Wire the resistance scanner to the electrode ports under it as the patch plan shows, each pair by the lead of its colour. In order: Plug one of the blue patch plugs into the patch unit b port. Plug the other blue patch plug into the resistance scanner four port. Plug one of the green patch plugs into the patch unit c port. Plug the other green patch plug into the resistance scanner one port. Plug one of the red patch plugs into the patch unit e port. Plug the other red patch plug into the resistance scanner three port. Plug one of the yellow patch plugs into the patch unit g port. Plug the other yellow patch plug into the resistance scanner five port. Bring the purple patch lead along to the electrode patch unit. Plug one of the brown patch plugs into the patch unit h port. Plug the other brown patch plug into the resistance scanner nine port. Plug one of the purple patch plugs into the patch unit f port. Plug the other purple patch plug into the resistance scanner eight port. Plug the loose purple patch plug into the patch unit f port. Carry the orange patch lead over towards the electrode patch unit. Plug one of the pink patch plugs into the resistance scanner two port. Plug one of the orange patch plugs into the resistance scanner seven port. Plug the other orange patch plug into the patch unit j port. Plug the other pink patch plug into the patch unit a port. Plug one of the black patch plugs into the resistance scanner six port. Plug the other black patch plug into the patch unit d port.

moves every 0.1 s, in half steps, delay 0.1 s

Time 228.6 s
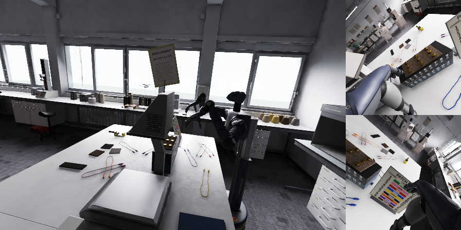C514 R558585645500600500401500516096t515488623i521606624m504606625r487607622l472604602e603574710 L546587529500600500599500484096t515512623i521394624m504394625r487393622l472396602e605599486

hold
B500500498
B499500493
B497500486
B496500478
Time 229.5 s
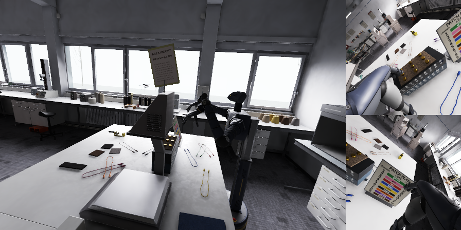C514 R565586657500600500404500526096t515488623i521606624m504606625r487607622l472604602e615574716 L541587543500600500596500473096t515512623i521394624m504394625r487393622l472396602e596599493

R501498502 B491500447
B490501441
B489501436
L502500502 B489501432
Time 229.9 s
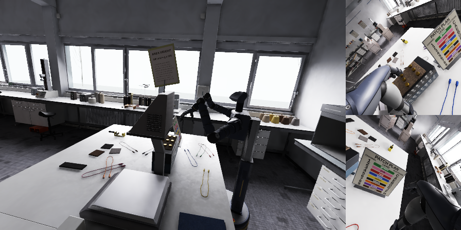C514 R579585674500600500409500542096t515488623i521606624m504606625r487607622l472604602e637574724 L537587566500600500591500457096t515512623i521394624m504394625r487393622l472396602e583599507

L502500502 B488501428
B487501424
R502500500 B487501422
L502498500 B486501420
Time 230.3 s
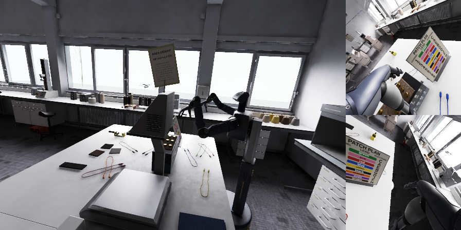C514 R602585693500600500421500561096t515488623i521606624m504606625r487607622l472604602e669574728 L537587598500600500579500438096t515512623i521394624m504394625r487393622l472396602e569599529

B486501418
B486501416
B486501416
B486501416
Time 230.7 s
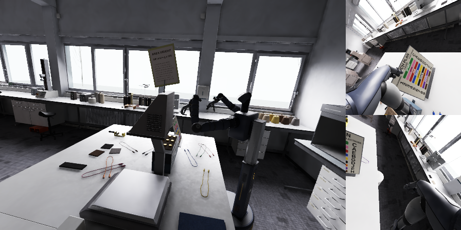C514 R633585708500600500439500579096t515488623i521606624m504606625r487607622l472604602e706574725 L545587632500600500561500421096t515512623i521394624m504394625r487393622l472396602e559599557

B486501417
B486501418
B486501421
B487501423
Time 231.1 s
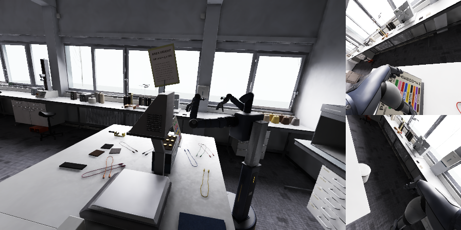C514 R662586714500600500458500591096t515488623i521606624m504606625r487607622l472604602e741574713 L560587659500600500542500409096t515512623i521394624m504394625r487393622l472396602e557599586

B488501426
B488501430
B489501435
B490501439
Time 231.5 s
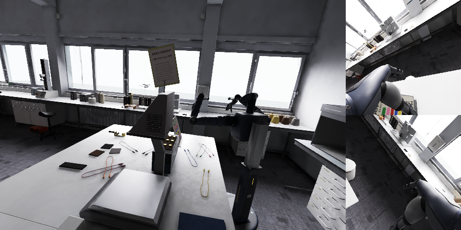C514 R695586713500600500482500598096t515488623i521606624m504606625r487607622l472604602e769574695 L583587685500600500518500402096t515512623i521394624m504394625r487393622l472396602e561599613

B490501444
R498500499 L498500499 B491501450
B493501456
B494501462
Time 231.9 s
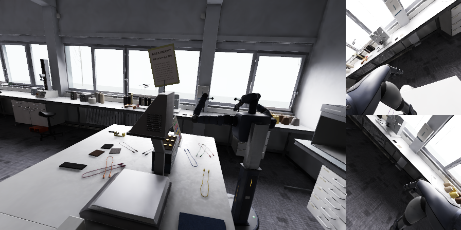C514 R717585708500600500498500600096t515488623i521606624m504606625r487607622l472604602e787574676 L601587698500600500502500400096t515512623i521394624m504394625r487393622l472396602e568599632

L498500499 B494501469
R497500501 L498500499 B496501475
B497501482
R497500501 L496500498 B498501489
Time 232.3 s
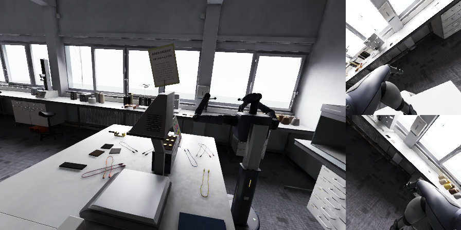C514 R728585703500600500507500600096t515488623i521606624m504606625r487607622l472604602e796574665 L612587704500600500493500400096t515512623i521394624m504394625r487393622l472396602e574599642

hold
hold
hold
hold
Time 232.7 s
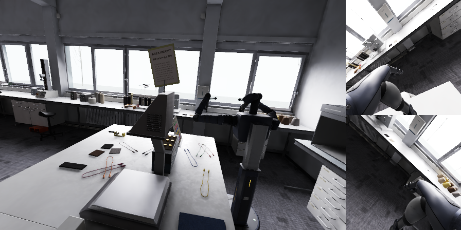C514 R729586703500600500508500600096t515488623i521606624m504606625r487607622l472604602e797574663 L613587705500600500491500400096t515512623i521394624m504394625r487393622l472396602e574599644

hold
B499500500
B492500499
B479500497
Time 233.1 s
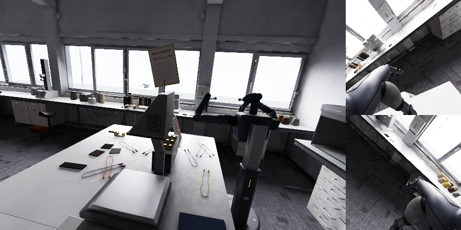C514 R729586703500600500508500600096t515488623i521606624m504606625r487607622l472604602e797574663 L613587705500600500491500400096t515512623i521394624m504394625r487393622l472396602e575599644

B466500498
B455500499
B446500498
B440500496
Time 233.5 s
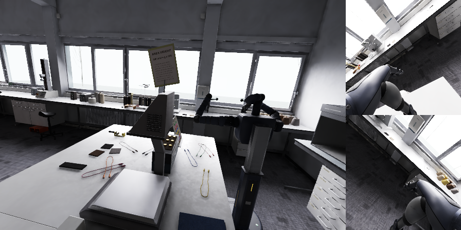C514 R730586686500600500510500599096t515488623i521606624m504606625r487607622l472604602e798574647 L614587691500600500489500401096t515512623i521394624m504394625r487393622l472396602e574599633

B438500494
B440500493
B445500494
B453499495
